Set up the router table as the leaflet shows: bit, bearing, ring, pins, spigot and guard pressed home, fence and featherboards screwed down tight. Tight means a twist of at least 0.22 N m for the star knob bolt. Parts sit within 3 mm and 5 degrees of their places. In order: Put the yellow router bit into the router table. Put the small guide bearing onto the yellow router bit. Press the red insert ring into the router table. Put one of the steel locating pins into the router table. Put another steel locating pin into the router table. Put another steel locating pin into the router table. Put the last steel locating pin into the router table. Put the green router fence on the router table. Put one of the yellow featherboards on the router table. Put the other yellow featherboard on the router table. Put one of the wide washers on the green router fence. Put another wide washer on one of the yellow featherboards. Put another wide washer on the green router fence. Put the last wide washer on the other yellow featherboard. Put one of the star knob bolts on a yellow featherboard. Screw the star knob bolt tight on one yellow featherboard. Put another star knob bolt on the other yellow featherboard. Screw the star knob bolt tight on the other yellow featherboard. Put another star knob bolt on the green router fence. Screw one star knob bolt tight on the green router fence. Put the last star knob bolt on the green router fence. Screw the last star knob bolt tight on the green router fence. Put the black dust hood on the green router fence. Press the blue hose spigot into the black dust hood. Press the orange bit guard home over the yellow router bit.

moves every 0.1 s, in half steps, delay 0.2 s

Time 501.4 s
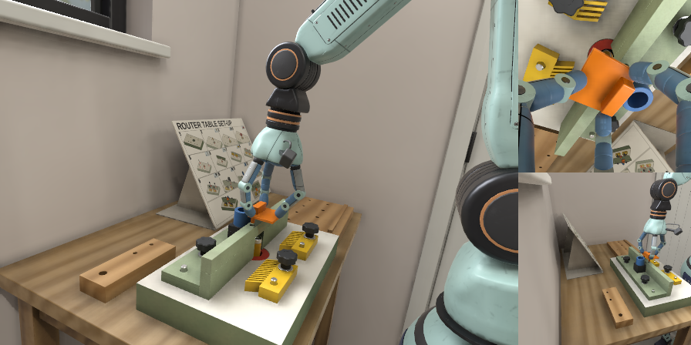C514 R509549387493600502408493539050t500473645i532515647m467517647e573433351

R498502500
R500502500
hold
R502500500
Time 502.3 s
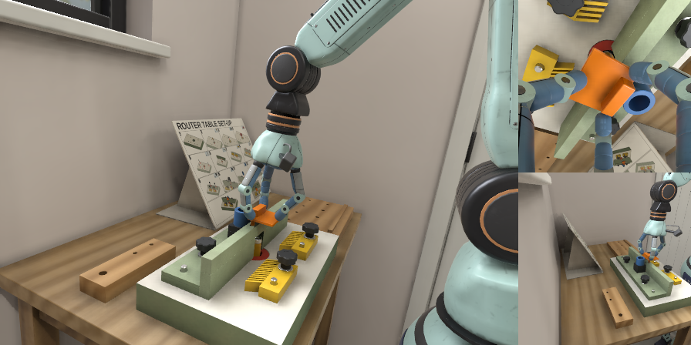C514 R509550387493600502408493539050t500473645i532515647m467517647e573433352

R500510500i479491492
R500508500
R502508500
R502510500
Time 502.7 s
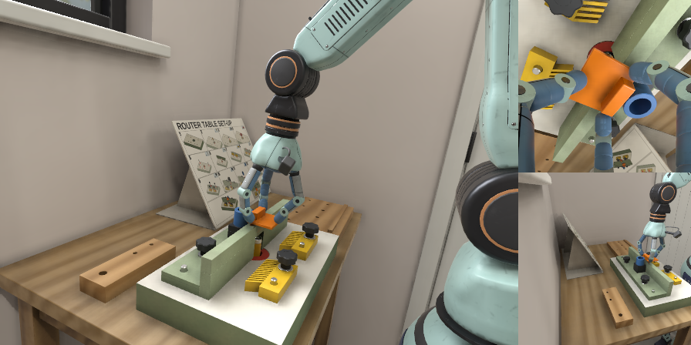C514 R509552387493600502408493539050t500473645i532515647m467517647e572434352

R502510500
R500512500
R500516500
R500518500
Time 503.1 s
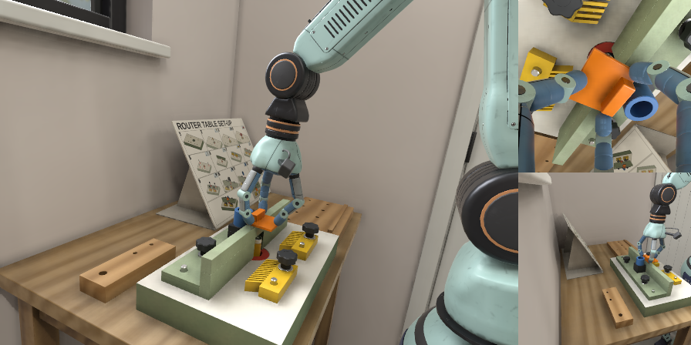C514 R509553387492600502408492539050t500473645i532515647m467517647e571434352

R500520500
R500522500
R498500502500500500500
R500500500
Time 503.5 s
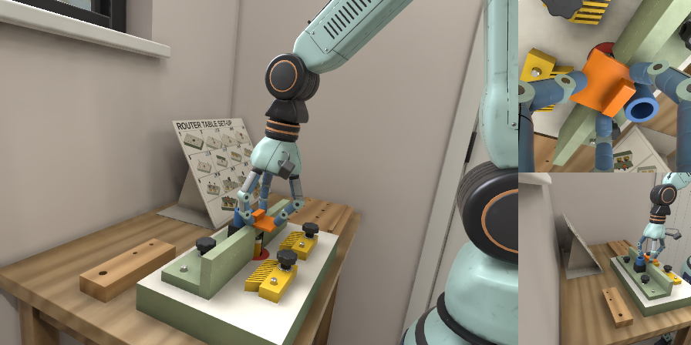C514 R509553387493600502408492540050t500474644i532515647m467518647e571434353

R500502500
hold
hold
hold
